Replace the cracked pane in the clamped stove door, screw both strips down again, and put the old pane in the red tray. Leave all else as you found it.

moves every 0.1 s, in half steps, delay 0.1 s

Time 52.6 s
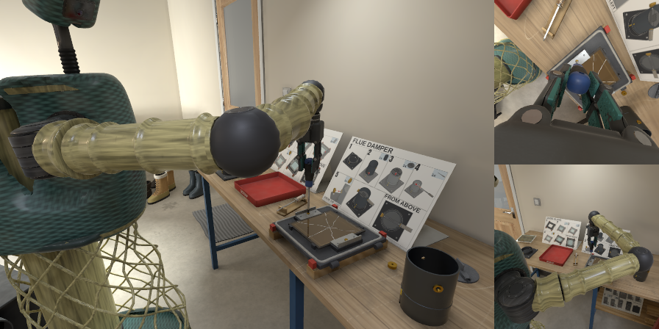C519 R551580467500600500591500459031e501530359

R500506500500392500500e500512497
R500506500500392500500
R501506498500394500500e500510497
R501506498500394500500
R501504498500394500500e502512501
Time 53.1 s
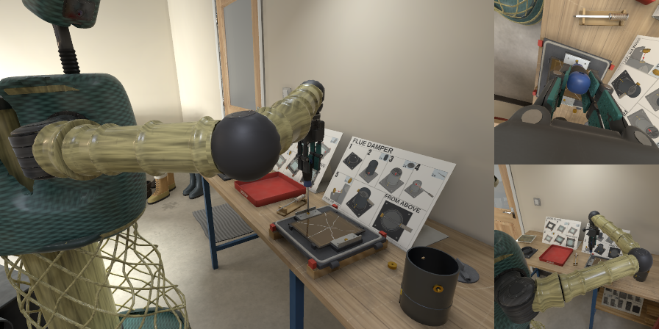C519 R551580467500600500585500553031e501532359

R500504500500394500500
R502504501500394500500e500506500
R502504501500394500500e500508500
R500504500501394498500e500508500
R500504500501394498500e500510497
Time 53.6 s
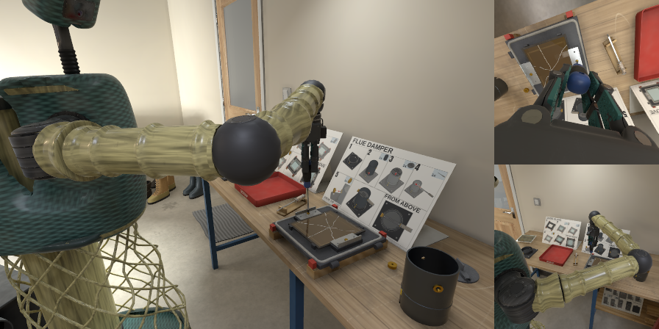C519 R551580467500600500503500600031e501533359

R502504501500392500500
R500504503500400500500e500504500
R500504503500438500500
R500504500500476500500
hold
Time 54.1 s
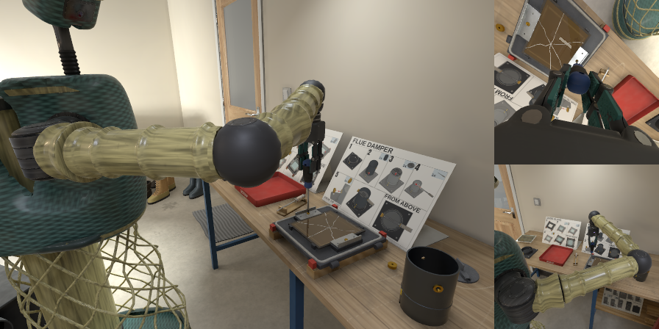C519 R551580467500600499427501568031e501534359

hold
R499496502
R499488502500508500500
R500486500500544500500e500494500
R498492499500582500500e498498496
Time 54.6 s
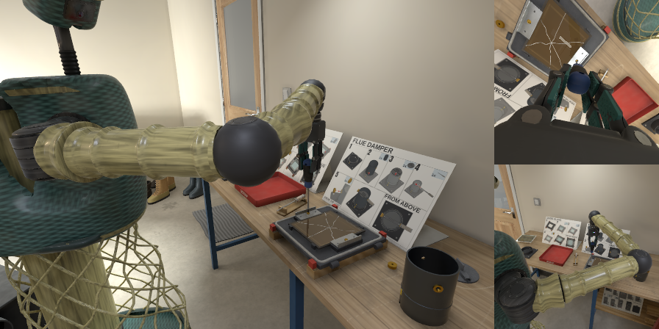C519 R551579467500600500427500568031e501533359

R500498500500600500500e500496500
R500500500500604500500e500496500
R499498502500604500500e500496500
R497500500500604500500e500498500
R499498502500604500500
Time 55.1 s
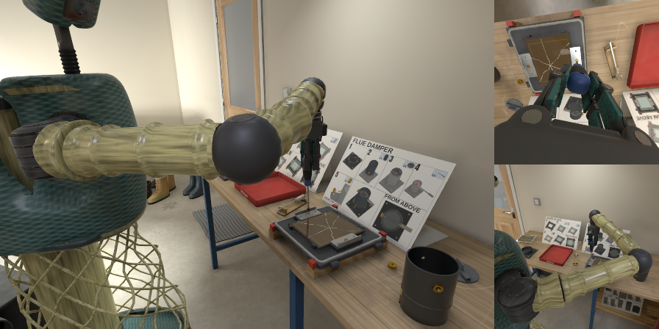C519 R551579467500600500506500600031e501532359

R499500502499604502500e498490499
R499498502499604502500e500500500
R499498502500604500500
R500498500500604500500e498490499
R499498502500604500500e498494499
